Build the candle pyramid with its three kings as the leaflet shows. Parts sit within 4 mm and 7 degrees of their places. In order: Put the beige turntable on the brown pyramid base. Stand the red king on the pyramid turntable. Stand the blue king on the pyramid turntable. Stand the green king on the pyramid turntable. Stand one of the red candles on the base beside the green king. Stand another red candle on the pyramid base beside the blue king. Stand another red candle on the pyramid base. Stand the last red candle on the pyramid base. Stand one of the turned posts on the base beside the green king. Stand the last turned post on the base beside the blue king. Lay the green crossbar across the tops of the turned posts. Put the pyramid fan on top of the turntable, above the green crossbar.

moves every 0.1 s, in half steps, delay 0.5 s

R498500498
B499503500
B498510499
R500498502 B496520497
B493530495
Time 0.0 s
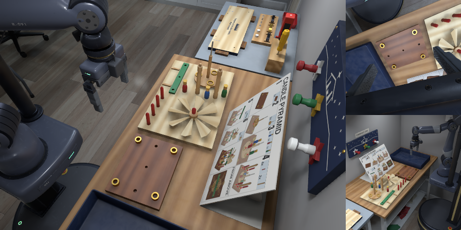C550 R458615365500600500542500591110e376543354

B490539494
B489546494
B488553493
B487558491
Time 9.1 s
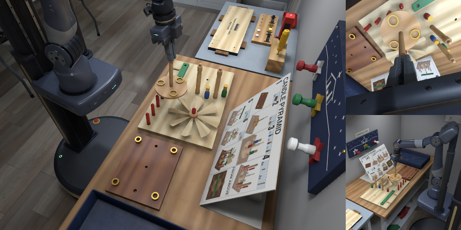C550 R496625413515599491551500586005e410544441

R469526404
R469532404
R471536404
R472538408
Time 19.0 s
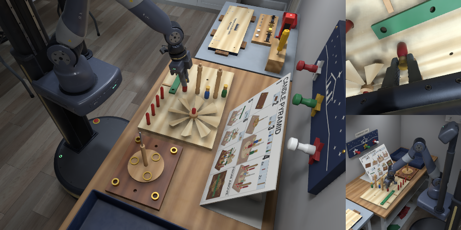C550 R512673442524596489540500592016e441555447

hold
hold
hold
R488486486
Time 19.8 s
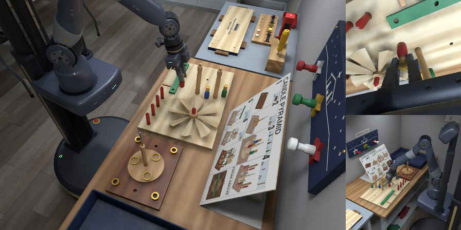C550 R509664437524597489540500592016e433551445

R452474409
R452490405
R453500403
R450504405
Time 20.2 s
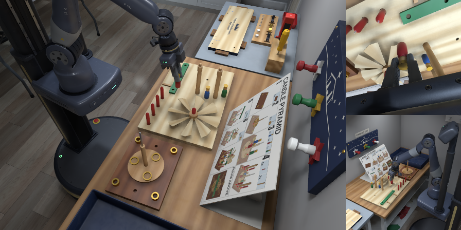C550 R502657427524596489540500592016e423547442

R444506406
R444510406
R448514407
R452520405498500502500
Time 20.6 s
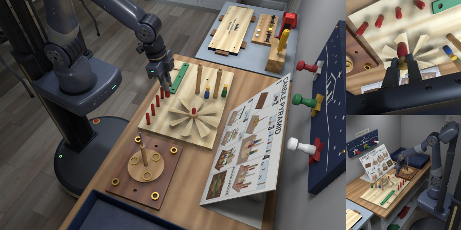C550 R492654407524597490540500592016e416546437

R457522404
R459526402
R462528405
R465526413
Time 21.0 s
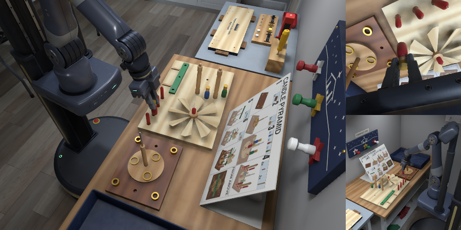C550 R479657384524597490540500592016e414546431

R471524427
R478522446
R486520463
R493512481
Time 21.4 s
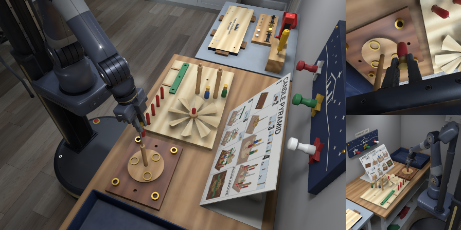C550 R470662363523597489540501592016e417549420

hold
hold
hold
hold
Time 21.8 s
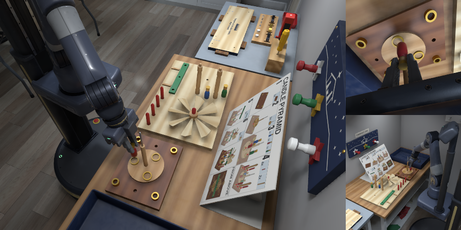C550 R466667353523597489540501592016e418553411

hold
R499498504
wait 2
R500500500500498500500
hold
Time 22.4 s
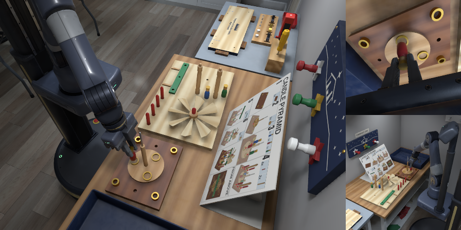C550 R466667352523597489540501592016e419553410

hold
R500504500
R500508500
R500510502
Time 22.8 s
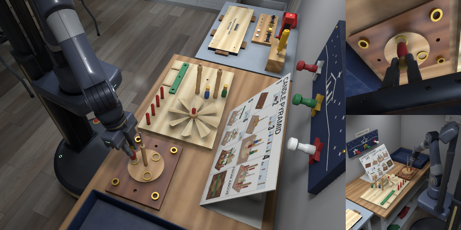C550 R466667352523597489539501592016e419553410

R500508502498502498500
R500510500
R500510500500500500500
R500510502
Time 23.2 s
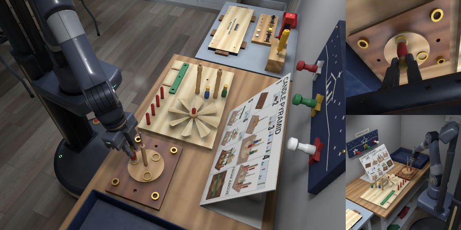C550 R466668352523597489539501592016e419554410

R498510502
R498510500
R498508500
R500504500
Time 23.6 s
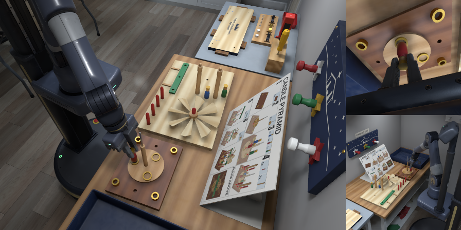C550 R466671352524596488540501592016e420554409

hold
hold
R500500502500500500512
hold
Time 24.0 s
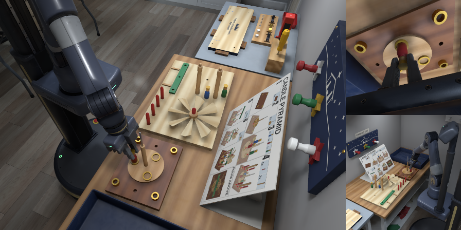C550 R466673352524596488540501592016e421555407

hold
hold
R496488501
R493470505500498498500
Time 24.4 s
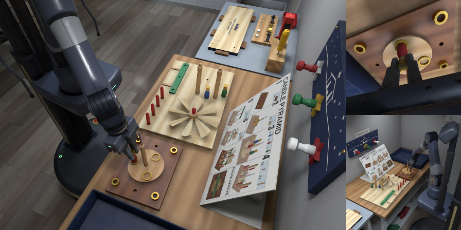C550 R466673352524596488540501592022e421555407

R503456521499492496503
R525454547497484493500
R546462568498478489500
R558474580498476489500
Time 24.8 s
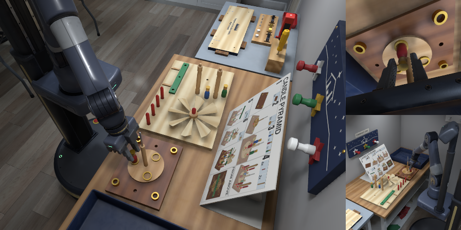C550 R466672352524596488540501592028e420555408

R564484583498476489500
R566488583498476488500
R566492581498474486500
R563496575500470486500
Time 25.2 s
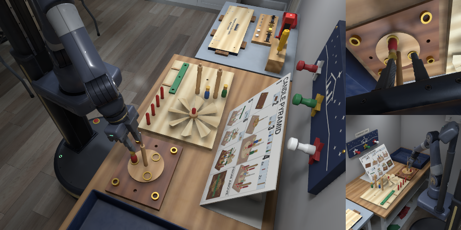C550 R471663362530595490529501596031e417550417

R558500568501468484500
R552502557501468484500
R543502547503468484500
R540504543504468485500
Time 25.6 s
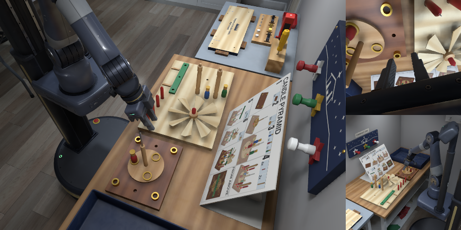C550 R486661380539592494511502599031e418548424

R541504545504468485500
R545504548505468483500
R550504557506468485500
R558504566506468485500
